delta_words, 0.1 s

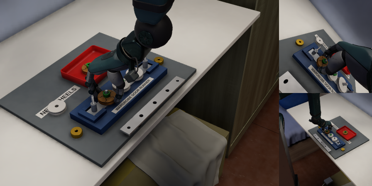R -100 587 682, -3 100 2, -90 -3 44, 40, tips 15 19 124, 24 74 125, 7 73 125. Base. Camera 639, -2 65 76, 100 3 0

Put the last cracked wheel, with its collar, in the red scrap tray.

R up 3 tipaway 0 close 15t501511498i500494499m499495499 B500500500
